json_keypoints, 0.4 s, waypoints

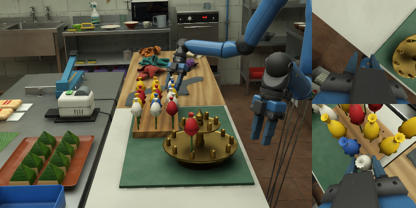R 584 -319 129, 29 50 -82, 87 -50 0, 47. L 333 502 218, 21 12 -97, 50 -87 0, 38. Base. Camera 605 1625 738, 3 -94 -34, -100 -2 -4
{"right": {"points": [550.0, -378.9, 226.9, 555.4, -302.1, 129.0, 613.5, -335.3, 129.0]}, "left": {"points": [307.5, 487.5, 334.3, 347.3, 477.0, 217.9, 318.6, 526.9, 217.9]}, "base": [0.0, 0.0, 0.000]}

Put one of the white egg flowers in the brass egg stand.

{"right": {"points": [544.0, -361.2, 368.7, 555.9, -286.4, 270.7, 608.6, -317.6, 272.4]}, "left": {"points": [307.7, 487.6, 334.2, 347.5, 477.2, 217.8, 318.8, 527.1, 217.8]}, "base": [0.1, 0.1, 0.000]}
